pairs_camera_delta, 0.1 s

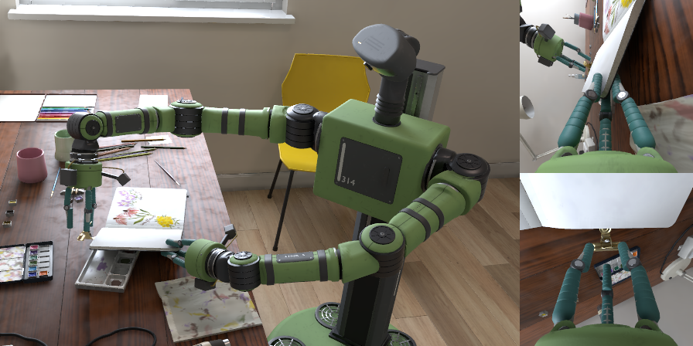R -418 119 1382, -6 99 12, 60 14 -79, 42. L -201 172 1327, -75 -11 65, 55 45 71, 17. Camera 874, 7 -87 -48

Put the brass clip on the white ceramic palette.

R: position x=+0 y=+15 z=+2 rotation rx=+0.1 ry=+0.3 rz=+0.4 | L: position x=+0 y=+0 z=-1 rotation rx=+0.1 ry=-0.1 rz=+0.0 grip=-17
